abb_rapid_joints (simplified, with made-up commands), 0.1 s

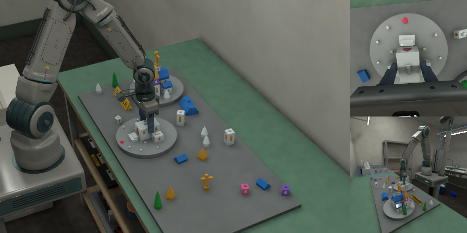R joints -32 29 -30 128 31 29 -24, 458 50 899, 1 0 -100, -2 100 0, 55. Torso joints 542. Base. Camera -89 -1307 2052, 35 71 -61, 90 -44 0
MoveAbsJ [-31.7,28.7,-30.4,127.8,30.6,29.4,-23.7], v10, fine, tool0;
g_MoveTo 54.5;
Set_torso [542.0];
Set_base [0.0,0.0,0.0];

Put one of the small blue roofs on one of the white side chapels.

MoveAbsJ [-32.6,28.3,-31.5,127.7,30.5,30.1,-23.6], v50, fine, tool0;
g_MoveTo 61.5;
Set_torso [542.8];
